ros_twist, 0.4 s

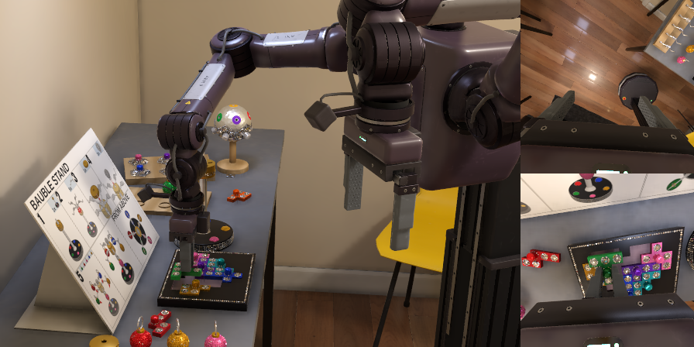R 471 -214 64, 0 0 -100, -50 -87 0, 14. L 433 464 455, 0 0 -100, 0 -100 0, 110. Base. Camera 925 1308 899, -35 -86 -37, -93 36 2

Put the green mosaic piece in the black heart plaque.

right_twist: {linear: {x: 0.000, y: 0.003, z: -0.014}, angular: {x: 0.00, y: 0.00, z: 0.00}}
right_gripper: {position: 0.000}
left_twist: {linear: {x: 0.000, y: 0.000, z: 0.000}, angular: {x: 0.00, y: 0.00, z: 0.00}}
left_gripper: {position: 0.110}
cmd_vel: {linear: {x: 0.000, y: 0.000}, angular: {z: 0.000}}
